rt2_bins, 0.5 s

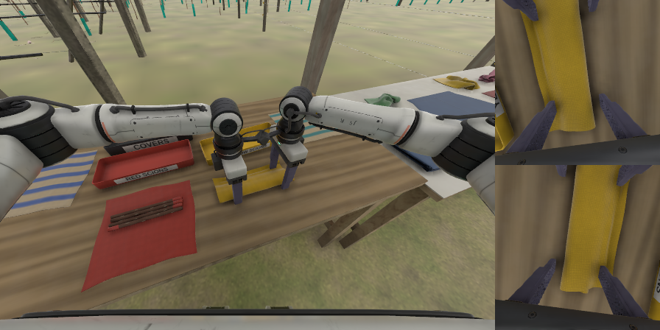R 493 -107 24, 0 0 -100, 94 33 0, 80. L 440 44 24, 0 0 -100, -94 -33 0, 80. Base. Head 0 49. Camera 148 0 470, 66 0 -75, 0 -100 0

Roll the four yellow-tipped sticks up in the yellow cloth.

0 128 128 122 128 128 128 101 128 128 122 128 128 128 111 128 128 128 128 128
